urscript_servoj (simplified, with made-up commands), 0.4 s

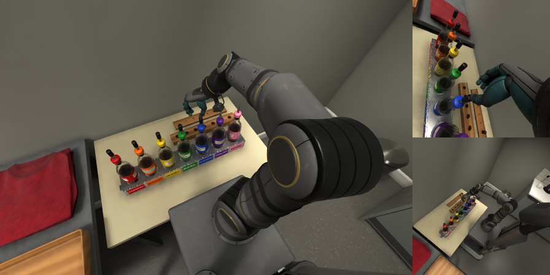R joints -15 -13 -31 124 32 53 -78, 388 -14 279, -1 -1 -100, 71 70 -1, 24, tips 14 22 104, 18 58 106, 3 58 105. Torso joints 534. Base. Camera -1 128 734, 51 -24 -82, -43 -90 0
servoj([-0.2553, -0.2227, -0.5469, 2.1654, 0.5578, 0.9263, -1.3642])
rq_move(180)
set_thumb([0.014, 0.022, 0.104])
set_index([0.018, 0.058, 0.106])
set_middle([0.003, 0.058, 0.105])
set_torso([0.534])
set_base([0.000, 0.000, 0.0000])

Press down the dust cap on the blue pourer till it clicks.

servoj([-0.2582, -0.2240, -0.5606, 2.1868, 0.5870, 0.9138, -1.4030])
rq_move(173)
set_thumb([0.011, 0.019, 0.106])
set_torso([0.533])
